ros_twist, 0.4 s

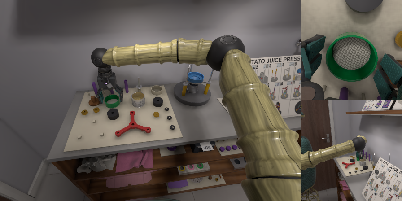R 714 180 40, -1 0 -100, -7 100 0, 93. Base. Head -3 41. Camera 134 -4 526, 75 -4 -66, -5 -100 0

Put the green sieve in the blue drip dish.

twist: {linear: {x: 0.000, y: 0.000, z: -0.001}, angular: {x: 0.00, y: 0.00, z: 0.00}}
gripper: {position: 0.067}
cmd_vel: {linear: {x: 0.000, y: 0.000}, angular: {z: 0.000}}
head: {pan: 0.00, tilt: 0.00}
